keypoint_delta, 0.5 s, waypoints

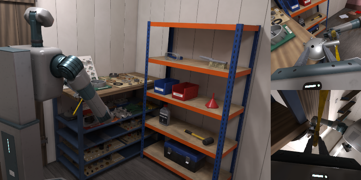R -384 587 1770, -79 -60 11, 6 -26 -96, 21. L -467 565 1864, 75 65 11, 14 0 -99, 58. Base. Camera 1470, 1 28 96, 100 -4 0

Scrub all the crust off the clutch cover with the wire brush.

R481520494503493481500504521 L502510500497503505497505496 B500500500
